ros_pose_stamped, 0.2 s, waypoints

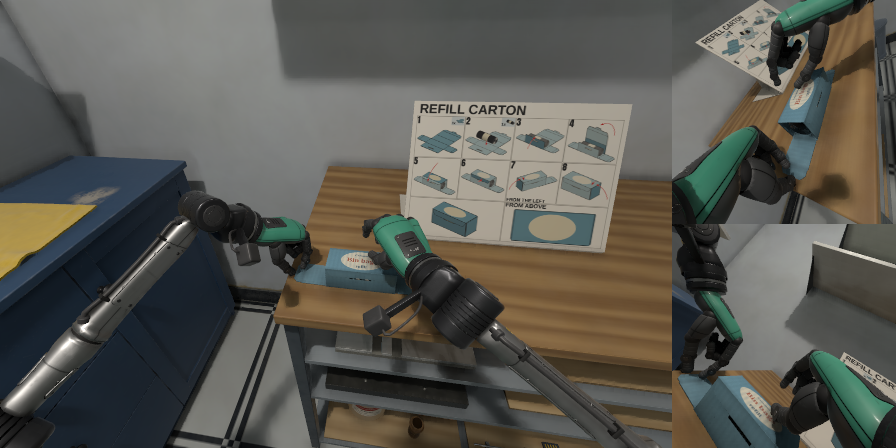R 571 -6 80, 64 32 -70, 62 32 71, 12, tips 15 28 124, 15 67 125, 6 43 75, -10 40 66, -21 39 60. L 562 136 17, 8 -8 -99, -66 74 -11, 3, tips 15 -34 125, 16 -59 126, 6 -44 74, -10 -40 66, -21 -39 60. Base. Camera 177 10 427, 79 9 -61, 10 -99 -2
right_pose: {position: {x: 0.5706, y: -0.0064, z: 0.0797}, orientation: {x: 0.482, y: 0.787, z: 0.329, w: 0.203}}
right_gripper: {position: 0.0124}
right_thumb: {thumb_x: 0.0151, thumb_y: 0.0279, thumb_z: 0.1241}
right_index: {index_x: 0.0151, index_y: 0.0672, index_z: 0.1252}
right_middle: {middle_x: 0.0059, middle_y: 0.0434, middle_z: 0.0749}
right_ring: {ring_x: -0.0102, ring_y: 0.0401, ring_z: 0.0665}
right_little: {little_x: -0.0213, little_y: 0.0388, little_z: 0.0601}
left_pose: {position: {x: 0.5624, y: 0.1362, z: 0.0167}, orientation: {x: -0.357, y: 0.932, z: -0.051, w: 0.021}}
left_gripper: {position: 0.0025}
left_thumb: {thumb_x: 0.0149, thumb_y: -0.0339, thumb_z: 0.1246}
left_index: {index_x: 0.0160, index_y: -0.0592, index_z: 0.1255}
left_middle: {middle_x: 0.0064, middle_y: -0.0436, middle_z: 0.0743}
left_ring: {ring_x: -0.0096, ring_y: -0.0402, ring_z: 0.0662}
left_little: {little_x: -0.0212, little_y: -0.0391, little_z: 0.0597}
base: {forward: 0.0000, left: 0.0000, turn_left: 0.000}

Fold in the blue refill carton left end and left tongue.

right_pose: {position: {x: 0.5737, y: -0.0060, z: 0.0713}, orientation: {x: 0.486, y: 0.784, z: 0.327, w: 0.204}}
right_gripper: {position: 0.0134}
right_thumb: {thumb_x: 0.0144, thumb_y: 0.0263, thumb_z: 0.1238}
right_index: {index_x: 0.0147, index_y: 0.0678, index_z: 0.1253}
right_middle: {middle_x: 0.0058, middle_y: 0.0433, middle_z: 0.0749}
right_ring: {ring_x: -0.0096, ring_y: 0.0405, ring_z: 0.0650}
right_little: {little_x: -0.0214, little_y: 0.0389, little_z: 0.0586}
left_pose: {position: {x: 0.5628, y: 0.1333, z: 0.0124}, orientation: {x: -0.353, y: 0.934, z: -0.051, w: 0.021}}
left_gripper: {position: 0.0021}
left_thumb: {thumb_x: 0.0150, thumb_y: -0.0337, thumb_z: 0.1247}
left_index: {index_x: 0.0158, index_y: -0.0599, index_z: 0.1255}
left_middle: {middle_x: 0.0065, middle_y: -0.0435, middle_z: 0.0734}
left_ring: {ring_x: -0.0097, ring_y: -0.0402, ring_z: 0.0666}
left_little: {little_x: -0.0206, little_y: -0.0386, little_z: 0.0598}
base: {forward: -0.0001, left: 0.0001, turn_left: 0.000}
